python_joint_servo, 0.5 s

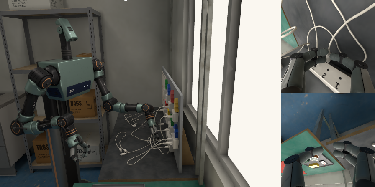R joints -30 13 138 8 -85 -80, 334 -262 93, 37 0 -93, 0 100 0, 22, tips 0 -20 130, 12 19 130, -12 19 131. L joints 16 3 81 29 -70 -68, 607 159 50, 44 -42 -79, -30 77 -57, 4, tips 0 12 130, 12 -8 130, -12 -11 132. Torso joints 762. Base. Camera 1075 -1014 740, -42 86 -27, 90 43 -3
right.servo_j([-0.529, 0.234, 2.413, 0.143, -1.485, -1.401])
right.gripper.move(0.022)
right.move_thumb(0.000, -0.020, 0.130)
right.move_index(0.012, 0.019, 0.130)
right.move_middle(-0.012, 0.019, 0.131)
left.servo_j([0.273, 0.050, 1.410, 0.513, -1.213, -1.184])
left.gripper.move(0.004)
left.move_thumb(0.000, 0.012, 0.130)
left.move_index(0.012, -0.008, 0.130)
left.move_middle(-0.012, -0.011, 0.132)
torso.move(0.762)
base.move(0.000, 0.000, 0.000)

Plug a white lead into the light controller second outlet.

right.servo_j([-0.529, 0.235, 2.413, 0.145, -1.485, -1.400])
right.move_index(0.012, 0.019, 0.131)
left.servo_j([0.282, 0.044, 1.377, 0.507, -1.148, -1.154])
left.gripper.move(0.000)
left.move_thumb(0.000, -0.005, 0.119)
left.move_index(0.012, 0.003, 0.123)
left.move_middle(-0.012, 0.005, 0.123)
